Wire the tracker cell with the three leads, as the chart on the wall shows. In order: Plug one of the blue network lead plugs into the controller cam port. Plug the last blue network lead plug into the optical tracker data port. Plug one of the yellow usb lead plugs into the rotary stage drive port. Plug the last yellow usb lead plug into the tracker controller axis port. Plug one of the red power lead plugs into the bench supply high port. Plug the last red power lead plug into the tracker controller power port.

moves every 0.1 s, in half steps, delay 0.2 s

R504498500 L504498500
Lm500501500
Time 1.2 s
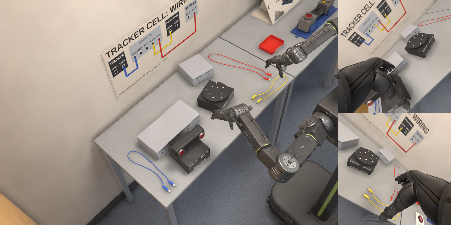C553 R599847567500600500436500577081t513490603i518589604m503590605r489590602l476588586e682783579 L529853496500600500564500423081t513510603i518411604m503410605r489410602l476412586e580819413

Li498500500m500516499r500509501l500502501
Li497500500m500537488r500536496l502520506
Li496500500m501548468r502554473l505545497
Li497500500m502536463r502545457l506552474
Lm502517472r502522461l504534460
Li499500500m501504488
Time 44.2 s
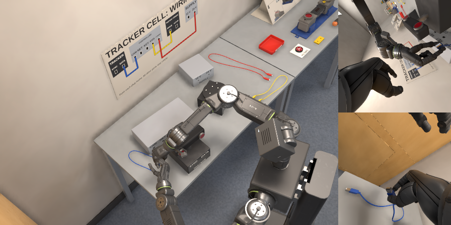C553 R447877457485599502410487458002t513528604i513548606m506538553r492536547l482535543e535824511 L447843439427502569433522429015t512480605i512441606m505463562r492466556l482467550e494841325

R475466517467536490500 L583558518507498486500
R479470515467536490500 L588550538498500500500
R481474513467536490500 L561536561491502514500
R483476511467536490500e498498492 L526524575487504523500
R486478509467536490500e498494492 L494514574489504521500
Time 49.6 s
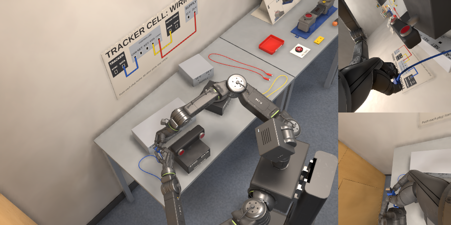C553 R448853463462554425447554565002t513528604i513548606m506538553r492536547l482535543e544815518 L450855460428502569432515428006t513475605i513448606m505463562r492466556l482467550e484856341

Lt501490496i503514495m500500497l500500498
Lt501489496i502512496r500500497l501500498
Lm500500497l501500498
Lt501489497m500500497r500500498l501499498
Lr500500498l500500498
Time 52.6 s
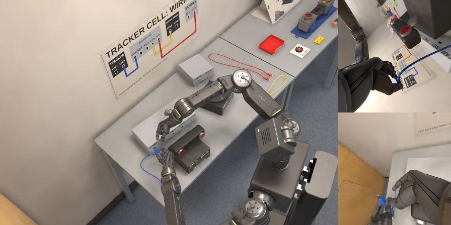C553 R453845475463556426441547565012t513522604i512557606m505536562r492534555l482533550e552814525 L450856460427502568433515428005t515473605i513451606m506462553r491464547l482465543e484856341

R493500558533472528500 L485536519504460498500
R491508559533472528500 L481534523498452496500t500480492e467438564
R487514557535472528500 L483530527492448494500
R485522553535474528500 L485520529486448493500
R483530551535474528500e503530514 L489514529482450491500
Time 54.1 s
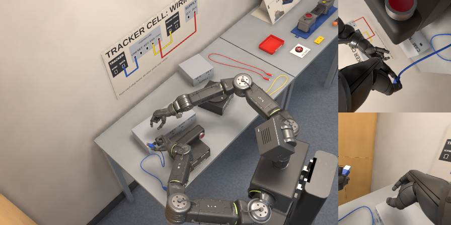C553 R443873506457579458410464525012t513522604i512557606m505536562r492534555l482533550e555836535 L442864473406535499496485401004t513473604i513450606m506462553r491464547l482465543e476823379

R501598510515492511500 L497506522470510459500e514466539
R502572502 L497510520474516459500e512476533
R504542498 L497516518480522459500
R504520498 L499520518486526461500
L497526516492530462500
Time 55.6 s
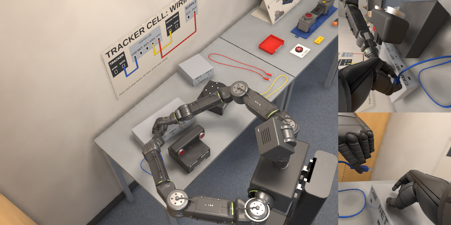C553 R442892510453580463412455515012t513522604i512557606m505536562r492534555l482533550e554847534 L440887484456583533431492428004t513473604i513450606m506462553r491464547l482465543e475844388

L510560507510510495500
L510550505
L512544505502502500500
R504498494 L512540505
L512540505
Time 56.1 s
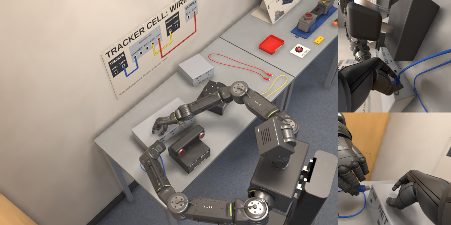C553 R442892510453580463412455515012t513522604i512557606m505536562r492534555l482533550e554847534 L442899486463583542425500434004t513473604i513450606m506462553r491464547l482465543e476854390

L510536505
L510530503
L508518502
hold
L504502500
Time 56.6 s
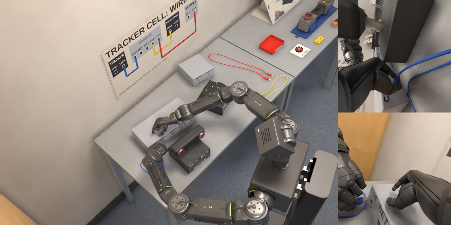C553 R441892509453580463412455515012t513522604i512557606m505536562r492534555l482533550e554847534 L444906488463583542425500434004t513473604i513450606m506462553r491464547l482465543e476857392

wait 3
L502498498
hold
L500498496
L500498494
hold
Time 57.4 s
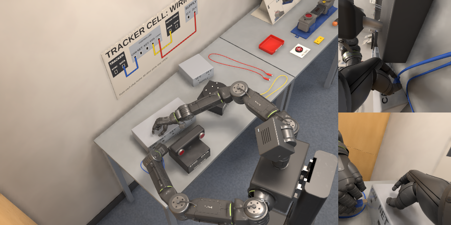C553 R442892509453580463412455515012t513522604i512557606m505536562r492534555l482533550e554847534 L444907488463583542425500434004t513473604i513450606m506462553r491464547l482465543e477858392

hold
hold
hold
L500498502502502500500
L498498504502504498500
L496498506
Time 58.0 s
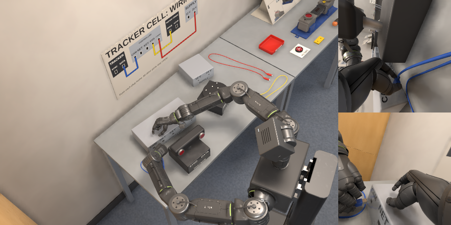C553 R442892509453580463412455515012t513522604i512557606m505536562r492534555l482533550e554847534 L443907487463583542425500434004t513473604i513450606m506462553r491464547l482465543e477858392

L498500508502506498500
L498498506502504498500
hold
hold
hold
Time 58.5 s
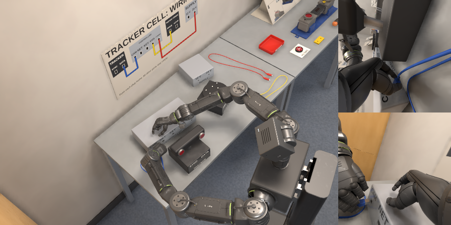C553 R441892510453580463412455515012t513522604i512557606m505536562r492534555l482533550e554847534 L443907489466583544423502436004t513473604i513450606m506462553r491464547l482465543e478859395

hold
Rt500503500i501496500
Rt500505500i501494500 L500498500
Ri501494500 L498498504
Rt500504500i500494500 L498498506
Rt500504500i500494500 L498498506
Rt499504500i500494500 L496498504
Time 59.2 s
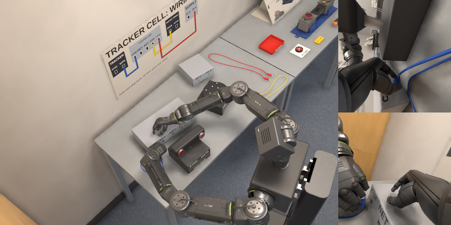C553 R442892509453580463412455515005t513526604i514551606m505536562r492534555l482533550e554847534 L442907490466583544423502436004t513473604i513450606m506462553r491464547l482465543e478859396

Rt500504500i501493499 L496498504
Rt500504500 L498498504
Rt500505500 L496498504
Rt500505500 L496498506
Rt500503500 L496498506
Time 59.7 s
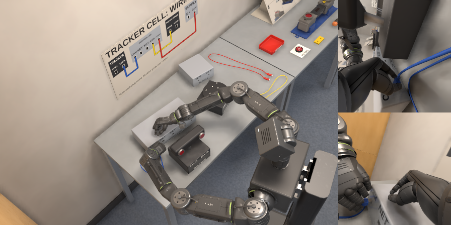C553 R442892509453580463412455515000t513532605i514543605m505536562r492534555l482533550e554847534 L441907491466583544423502437004t513473604i513450606m506462553r491464547l482465543e479859399

Rt501505498i501494498m500500499r500500499
Rt501505498m501500498r500500498l500501498
Rm501500497l500500498
Rr500500498
Rm500500498r500501498l500501498
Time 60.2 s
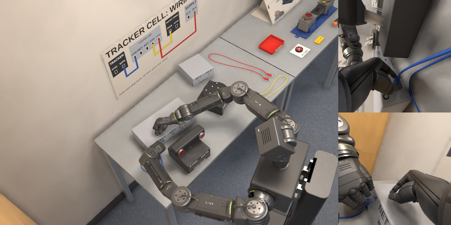C553 R442892509453580463412455515000t513534605i514542605m506536560r492534553l482533548e553847534 L441907492466583544423502437004t514473604i513451606m506462553r491464547l482465543e479859400

Rm500500498
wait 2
R504508494i501495498 L502498498t500490497i502510496
R506516492t500504498 L502498496t500501500i500501500
R506520492 Li500499500
R506518494500500502500 L504498496t500502500i499499500
R504516496i500496499 L508498492t500502500i500498500
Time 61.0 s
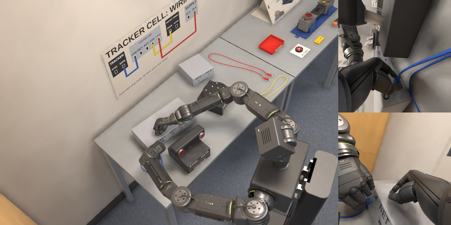C553 R442894509453580463412455515000t513533604i515542605m506536557r492535551l482534546e554850534 L441907492466583544423502436006t514475605i514449606m506462553r491464547l482465543e479859400

R504514496 L511498487t500502500i500498500
R504514496t500507497i501491496 L513500483t500504500i500494500m500501503r500501503l500501502
R502512496t501516492i504480490r499500499 L511500481t499503500i499496499l501502503
Rt503524486i507471482m500501498r499500498l500500498 L507500486500502498500t499501500m500501506r500502506l500502504e495496488
Ri507472483m500500498 Lm500500504r500500504l500501502
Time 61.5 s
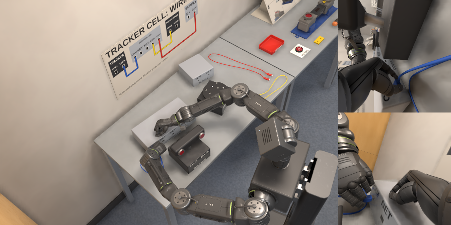C553 R442895509452579463413454514000t514536603i514544606m506536557r492535551l482534546e554851534 L442907490466583544423502436011t514477605i513446606m506462553r491464547l482465543e478860397

Rt501514492i505479489m500500497r500501498l500501498 L502500496r500500503l500500501
Rt500504497i503488495m500500498r500501498l500501498 Lm500500502r500500502l501500501
Rt498495500i501497499m500500498r500501498
Ri500498500m500501499 Lm500500502r500500502l500500501
Rm500500501r500500501l501499501 Lt500497500i500502500m500500503r500501502l500500503
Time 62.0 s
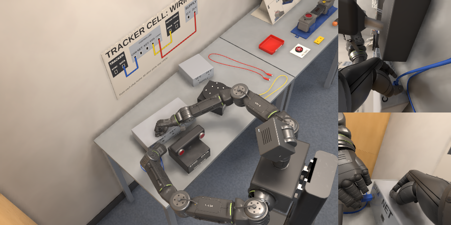C553 R442896509452580463412454514000t514538601i515544606m506537554r491535549l482535544e554852534 L443907489467583544422502437013t513479605i513443605m506463559r491465553l482467547e478859395

R504506496t499504498i501488495m500500502l501499502 Lt499495500i500504500
R504510496t500512494i504480489l501499501 L502500500
R504512496m500500499r500500499 Lt500495500i501504500
R502512498t500507496i502486493m500500498r500501498l500501498 Lt500495500i500504500
R502514500t501508497i504485494 L500500500t500495500i500504500
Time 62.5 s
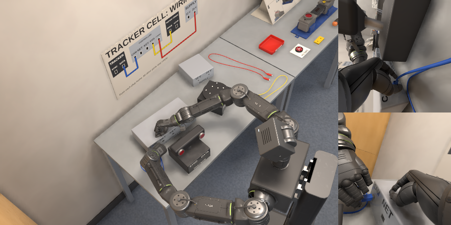C553 R442896509452580463412454514000t514538600i516543605m506537555r491535549l482534545e554852534 L443907489467583544422502437007t512475605i513446605m506464562r491467556l482467550e478859395

Rt500490504i501502501m499500508r500498507l500499506 Lt500495500i500504500
Rt500491504i501501501 Lt500495500i500504500
R502514498 Lt500495500i501504500
Rt498491505i500497500 Lt500498499i500501499
Lt500492497i501508497m500500499r500500499l500500499
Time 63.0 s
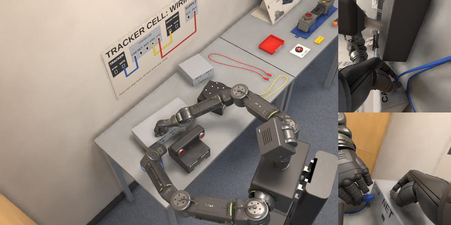C553 R442897509451579463413453514000t514539599i514547606m505537561r492533554l482533549e554852533 L443907489467583544422502437000t513468605i513451606m506464563r491467556l482467550e478859396

Rt498491505 Lt501483494i503516494m500500497r500500497l501500498
Rt498492504i500496499 Lt501480492i503519492
Lt501483494i503516494m500500497l501499498
Rt498493504i501495499 L500500498t500487495i500514495m500500497r500500498l501500498
Lr500500498
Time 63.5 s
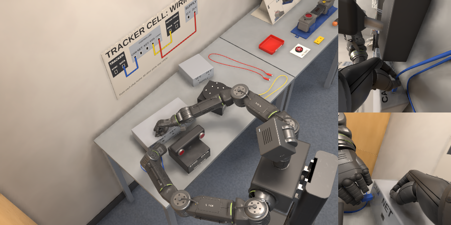C553 R442897509451579463413453515000t515540601i514547607m505537562r492533555l482533550e554852534 L443907489467583544422502437000t514466605i516453606m506464560r491467554l482467549e478859396

Rt498494504 Lt501488495i497511495m500500497r500500498l500500498
Rt498494503 Lt503486494i501515493r500500498l500500498
Rt498495503 Lt504485493m500500497r500500498
Rt498495503i500493498
Lt504491496i502509495m500500501r500499500
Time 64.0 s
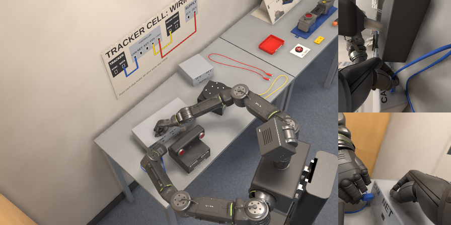C553 R442896509451579463413453515000t515541601i514549607m505537562r491533555l482533550e554852534 L443907488467583544422502437000t510462603i514456605m506463556r492467551l482467545e478859395

Rt499497501i502486496 L498498500t503503500i500499499m500499503r500500503l500500502
Rt499503498i504478492m501500497r500500498l500500498 Lt502512501i499491500m500500503l500500503
Rt500507496i505474489l501500498 Lt502512501i498491501m499500506r500501503
Rr500500497 Li498490501m500500502r500500502
Rm500500497l501500498 Li499494501m500500502l500500501
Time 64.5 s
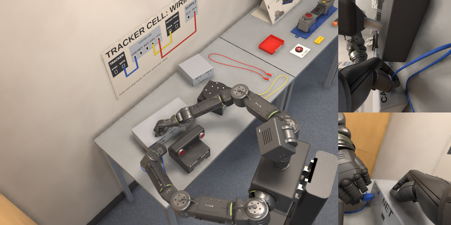C553 R442897509451579463413453515000t516542601i513548607m505537561r492533554l482533549e554852533 L443907488467583544422502437000t512468604i514452604m506463558r492467552l482467547e478859395

Rr500500498 Li500498500m500500502r500500501l500500501
Rm500500497r500500498l500500498 Lm500500502r500500501l500500501
Rm500500497r500500498l500500498 Li500501500l500500501
Rr500500498 Lr500499501
Rm500500498r500500498l500500498 Ll501500501
Rm500500498r500501498 L500500500i500501500
Rl500501498
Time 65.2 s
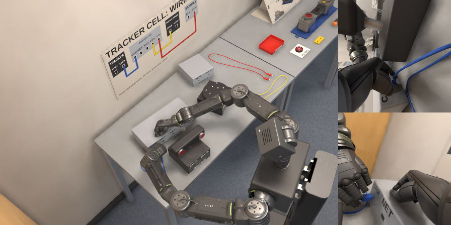C553 R442897509451579463413453515000t516542601i513547606m506537555r492533550l482533545e554853534 L443907488467583544422502437008t513475604i513446605m506463562r492467555l482467549e478859395

Rm500501498r500501499
Rr500501499
Rl500501499
Rr500501499
hold
R502514496r500501499 Lt500496500i501504500
R502516496 L502494502
R502518496 Li500505500
L502494502t500497500i500505500
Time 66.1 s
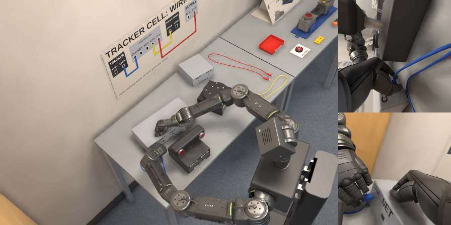C553 R442897509451579463413453515000t516542601i513547606m506538552r492535547l482535542e554853534 L443907489467583544422502437007t513474604i513447605m506463562r492466555l482467550e478859395

Lt500497500i500503500
Lt500497501i500499500
Lt500496500
Lt500495500
Lt499495500i500502500
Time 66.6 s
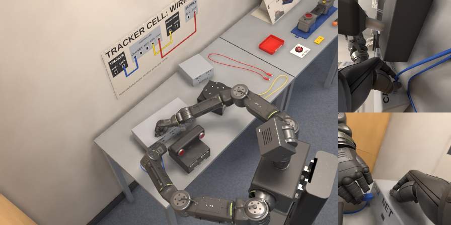C553 R442897509451579463413453514000t516542601i513547607m506538552r492536547l482535542e554852533 L443906489467583544422502437000t513470605i513451606m506463562r492466555l482467550e478859396

Lt500494498i501508498
Lt500493497i502510497m500500497r500500497l500500498
Lt500491496i502512496
hold
Li501510497m500500497r500500498l500500498
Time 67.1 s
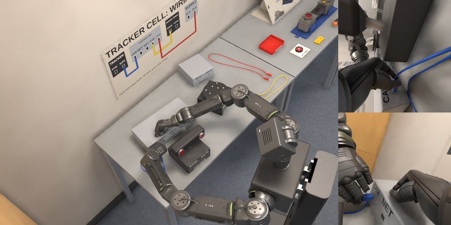C553 R442897509451579463413453514000t516542601i513547607m506538552r492536547l482535542e554852533 L443906489467583544422502437000t514466604i514452606m506463561r492466554l482467549e478859396

Lr500500498
Lm500500497r500500498l500500498
hold
L496500502t500491497m500500498r500500498l500499498
L494502504
L490504505t500490497i502511497m500500498r500499498l500499498
L486504507t500488496i502512496m500500498
L486504507t500487495i502514494
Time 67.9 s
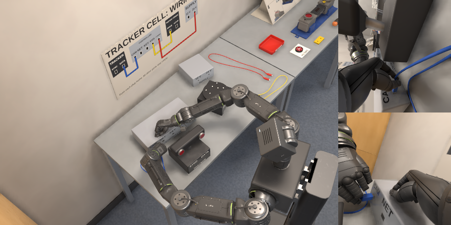C553 R442897509451579463413453514000t516542601i513547607m506538552r492536547l482535542e554852533 L443906489467583544422502437000t514466604i514453606m506463555r492466550l482466545e478859396

L488504509t499485494i502516493m500499499r499499499l500499499
L489502511t499483493i502518492
L487502511t499482492i503520491
L489500513i501520491r500499499
L489500515t498484493
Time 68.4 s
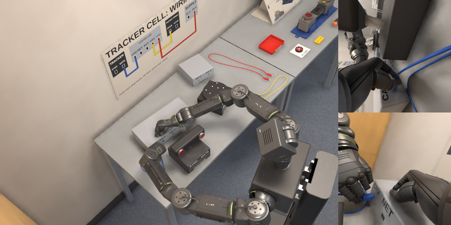C553 R442897509451579463413453515000t516542601i513548607m506538552r492536547l482535542e554852533 L441907489467583544422503437000t517464604i516452606m506462553r491465548l482465543e479859399

L489498513502498502500
hold
L492498508
L498498502
L502498498
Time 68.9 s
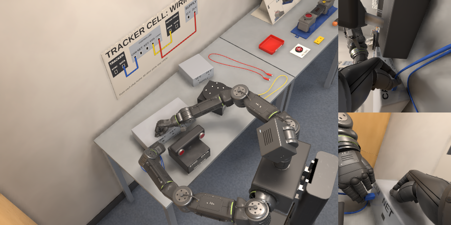C553 R442897509451579463413453515000t516543601i513548607m506538552r492536547l482535542e553852533 L441907490467583545422503438000t517463604i515453606m506462553r491464547l482465543e480860401

L508500494
L508498494
L508498496
L506498496t500486494i502515493m500500499
Lt500484493i502517492
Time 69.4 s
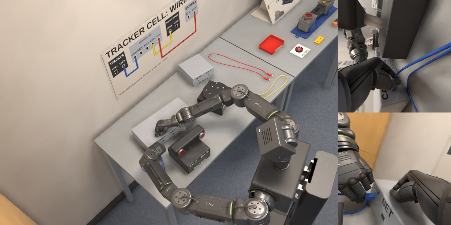C553 R442897509451579463413453514000t516542601i513547606m506538552r492536547l482535542e554852533 L441907490466583545422502437000t515464604i514454605m506462553r491464547l482465543e479860398

Li502517492
R502518496 Lt502484493
hold
Li500510495
Lt504484493
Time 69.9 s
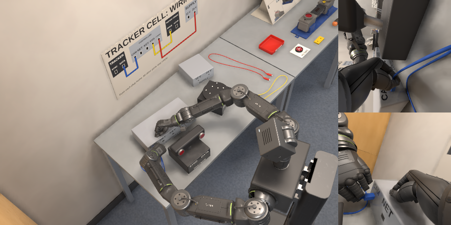C553 R442897509451579463413453514000t516542601i513547606m506538552r492536547l482535542e554853534 L442907489466583545422502437000t511463604i517461603m506462552r491464547l482465543e478860397

R502500498500500500500
hold
hold
hold
hold
